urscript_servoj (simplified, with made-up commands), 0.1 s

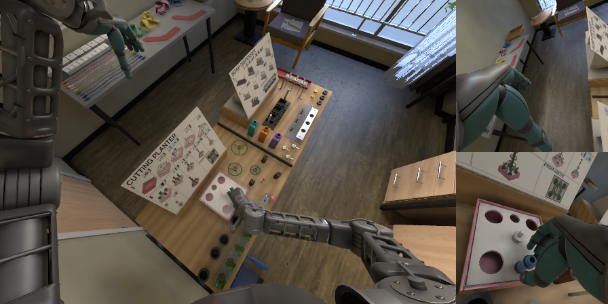R joints 8 39 -71 119 -14 -66 65, 300 -57 101, 1 0 -100, 96 27 1, 42, tips 15 18 124, 24 75 125, 6 75 125, -10 40 63. L joints 79 27 -43 77 50 -94 22, 679 186 601, 0 0 -100, -98 18 0, 96, tips 15 12 123, 21 -106 124, 4 -106 125, -13 -107 122. Torso joints 552. Base. Head -10 66. Camera 219 -10 893, 40 -7 -91, -17 -99 0
right: servoj([0.1420, 0.6747, -1.2405, 2.0784, -0.2459, -1.1516, 1.1425])
right: rq_move(143)
right: set_thumb([0.015, 0.018, 0.124])
right: set_index([0.024, 0.075, 0.125])
right: set_middle([0.006, 0.075, 0.125])
right: set_ring([-0.010, 0.040, 0.063])
left: servoj([1.3786, 0.4640, -0.7432, 1.3501, 0.8791, -1.6429, 0.3858])
left: rq_move(0)
left: set_thumb([0.015, 0.012, 0.123])
left: set_index([0.021, -0.106, 0.124])
left: set_middle([0.004, -0.106, 0.125])
left: set_ring([-0.013, -0.107, 0.122])
set_torso([0.552])
set_base([0.000, 0.000, 0.0000])
set_head([-0.1711, 1.1511])

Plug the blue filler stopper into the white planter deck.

right: servoj([0.1491, 0.6967, -1.2226, 2.1703, -0.2155, -1.2272, 1.1234])
right: rq_move(145)
right: set_middle([0.006, 0.076, 0.125])
right: set_ring([-0.010, 0.040, 0.066])
left: servoj([1.3770, 0.4644, -0.7434, 1.3514, 0.8788, -1.6421, 0.3863])
set_base([0.000, 0.000, -0.0001])
set_head([-0.1683, 1.1497])
